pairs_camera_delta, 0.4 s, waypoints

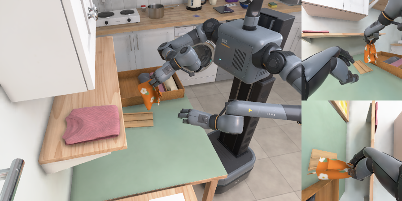R 21 -91 1091, -49 29 83, -66 50 -56, 1, tips 17 40 122, 24 58 124, 6 58 124, -14 43 56. L 172 74 986, -29 13 95, 93 28 25, 39, tips 17 -20 124, 26 -75 125, 6 -75 125, -13 -40 66. Base. Camera 1699, -5 -77 -64

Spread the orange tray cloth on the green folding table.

R: position x=+19 y=-2 z=+2 rotation rx=-1.4 ry=+4.4 rz=-0.2 grip=-1 thumb thumb_x=+1 thumb_y=+7 thumb_z=-2 index index_x=+0 index_y=-4 index_z=-1 middle middle_x=+0 middle_y=-3 middle_z=-1 ring ring_x=+0 ring_y=+0 ring_z=+0 | L: position x=+0 y=+0 z=+0 thumb thumb_x=+0 thumb_y=+0 thumb_z=+0 index index_x=+0 index_y=+0 index_z=+0 middle middle_x=+0 middle_y=+0 middle_z=+0 ring ring_x=+0 ring_y=+0 ring_z=+0 | base forward=+0 left=+0 turn_left=+0.0
